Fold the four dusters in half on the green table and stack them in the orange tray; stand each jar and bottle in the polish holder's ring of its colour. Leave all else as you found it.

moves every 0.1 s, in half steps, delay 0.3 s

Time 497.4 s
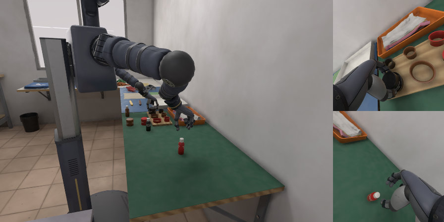C519 R521591450500600500590500543044t515518624i523576625m506577626r490540566l479539560e505511365 L470617596500600499410500457045t515485624i524424625m506426625r490458556l478458551e381524596

L498506499t500488499i499505500m500505499r500499500
L498502499t500499500i500499500m500500501r500500499
Lt500502500i500499500m500499500r500501500
L500502500t500503500i500497500m500498500r500501500
Lt500503500i500497500m500496500
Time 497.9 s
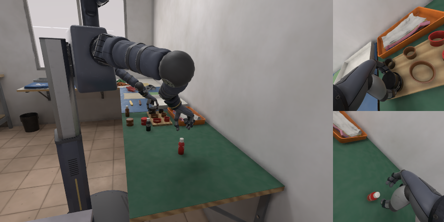C519 R521592451500600500590500543044t515518624i523576625m506577626r490540566l479539560e505511365 L470617596500600499410500457047t515486624i524423625m506424626r490458556l478458551e381524596

Lt500507500i500492500m500490500r500500502l500501501
Li500492500m500490500r500499504l501503503
L500496500t500501500i500497500m500496500r500501505l501502505
L500480500t501503500i500496500m500496500
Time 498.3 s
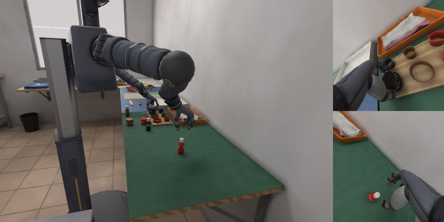C519 R521591451500600500590500543044t515518624i523576625m506577626r490540566l479539560e505511365 L470617596500600499410500457059t514491624i524418625m506418626r490459557l478459551e381524596

L499462502i500497500m500497500r500501506l500500502
L497460501i500496500l500500502
L498464499t500502500m500498500
L500470500r500500502
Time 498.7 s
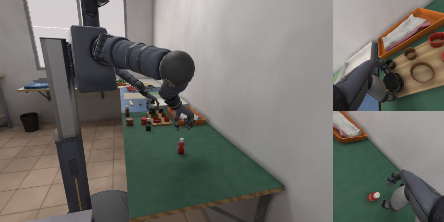C519 R521591451500600500590500543044t515518624i523576625m506577626r490540566l479539560e505511365 L470613596500600499410500457066t515494624i524413625m506413626r490460562l479461556e380522597

L500476500l501500502e498484503
L500488500
hold
Ll500500501
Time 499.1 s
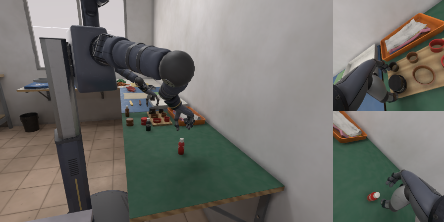C519 R521592451500600500590500543044t515518624i523576625m506577626r490540566l479539560e505511365 L469606596500600500410500457070t515496624i524411625m506411625r490460566l478461557e378519597

Ll500500501
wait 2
L497496489i500499500
L493492477m500499500
L490488471
L490488466t500501500
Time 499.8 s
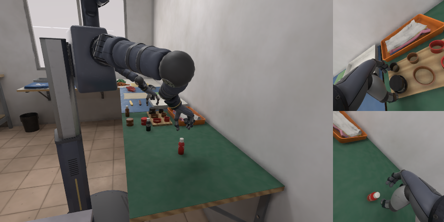C519 R521591451500600500590500543044t515518624i523576625m506577626r490540566l479539560e505511365 L469606596500600499410500457070t515496624i524411625m506411625r490460566l479461559e377518597

L488490462
L487490460
L489492456
L488494453
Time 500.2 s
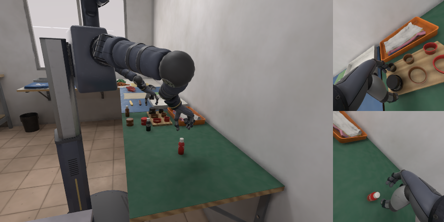C519 R521591451500600500590500543044t515518624i523576625m506577626r490540566l479539560e505511365 L467603589500600500410500457071t515496624i524410625m506410625r490460566l479461559e375518597

L489498449
L489500449
L488500446
L487500443
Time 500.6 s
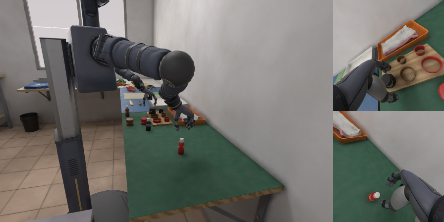C519 R521591451500600500590500543044t515518624i523576625m506577626r490540566l479539560e505511365 L465602579500600500410500457072t515497624i524410625m506410625r490460566l479461559e374520597

L487500443e515512498
L491500445e520512498
L491502448
L492502451500500500500
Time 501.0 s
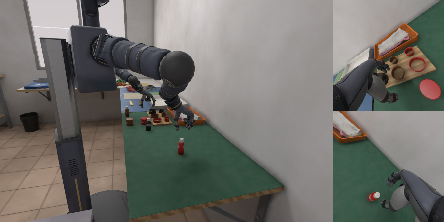C519 R521591451500600500590500543044t515518624i523576625m506577626r490540566l479539560e505511365 L462602565500600500410500457072t515497624i524410625m506410625r490460566l479461559e376523596

L492502455
L494502459
L495508465
L497514470
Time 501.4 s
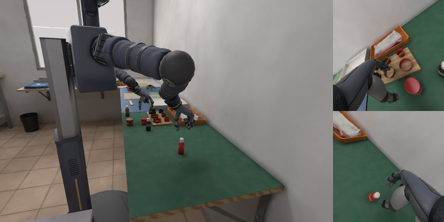C519 R521592451500600500590500543044t515518624i523576625m506577626r490540566l479539560e505511365 L460602555501600500410500457072t515497624i524410625m506410625r490460566l479461559e380527595

L497518475
L498520480
L498514487
hold
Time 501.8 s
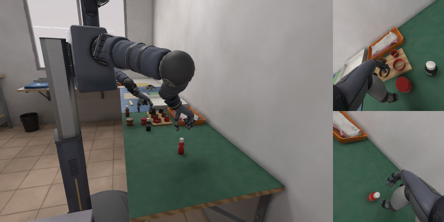C519 R521591451500600500590500543044t515518624i523576625m506577626r490540566l479539560e505511365 L459604548501600500410500457072t515497624i524410625m506410625r490460566l479461559e383531594

hold
hold
L499508502
L502518501
